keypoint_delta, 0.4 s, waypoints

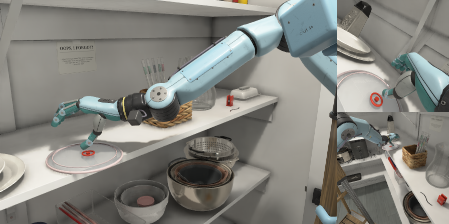R -235 244 702, -66 75 6, -75 -66 6, 70, tips 14 6 125, 21 91 125, 4 92 125, -13 92 122, -27 92 108. Camera 1614, 0 26 97, 100 0 0

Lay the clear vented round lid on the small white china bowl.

R522490487512510498491492500t502487498i500500500m500500500r500499500l500501500
